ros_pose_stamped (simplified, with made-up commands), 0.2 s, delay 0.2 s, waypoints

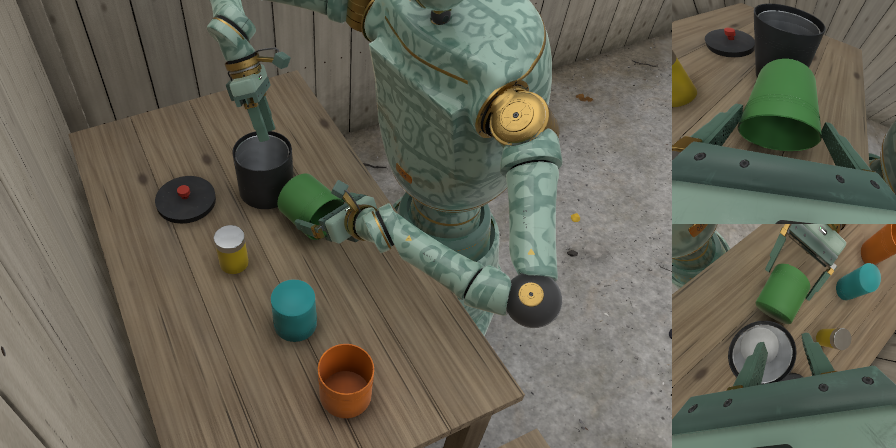R 436 -121 201, -2 46 -89, 60 71 35, 49. L 395 28 68, 12 -86 -50, -99 -13 -1, 110. Base. Camera 866 805 1090, -35 -54 -76, -84 55 0
right_pose: {position: {x: 0.4356, y: -0.1213, z: 0.2014}, orientation: {x: -0.307, y: -0.922, z: -0.221, w: 0.086}}
right_gripper: {position: 0.0490}
left_pose: {position: {x: 0.3947, y: 0.0280, z: 0.0678}, orientation: {x: 0.651, y: -0.573, z: 0.378, w: 0.325}}
left_gripper: {position: 0.1097}
base: {forward: 0.0000, left: 0.0000, turn_left: 0.000}

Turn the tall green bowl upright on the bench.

right_pose: {position: {x: 0.4356, y: -0.1215, z: 0.2013}, orientation: {x: -0.307, y: -0.922, z: -0.221, w: 0.085}}
left_pose: {position: {x: 0.3988, y: 0.0039, z: 0.0539}, orientation: {x: 0.653, y: -0.569, z: 0.383, w: 0.321}}
base: {forward: 0.0003, left: -0.0002, turn_left: 0.000}
